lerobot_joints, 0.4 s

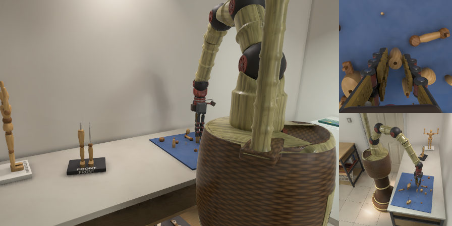R joints 49 37 43 64 0 36 -97, 457 -485 895, 0 0 -100, 75 -67 0, 25. Torso joints 377. Base. Camera -144 776 1341, 52 -82 -24, -84 -54 3
{"j1.pos": 48.7, "j2.pos": 37.1, "j3.pos": 43.1, "j4.pos": 63.5, "j5.pos": -0.1, "j6.pos": 36.0, "j7.pos": -96.7, "grip.pos": 19, "t1.pos": 377.2, "forward.pos": 0.0, "left.pos": 0.0, "turn_left.pos": 0.0}

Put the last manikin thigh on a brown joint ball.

{"j1.pos": 45.7, "j2.pos": 30.6, "j3.pos": 43.4, "j4.pos": 68.2, "j5.pos": -0.2, "j6.pos": 37.5, "j7.pos": -93.8, "grip.pos": 0, "t1.pos": 377.2, "forward.pos": -0.1, "left.pos": -0.2, "turn_left.pos": 0.0}
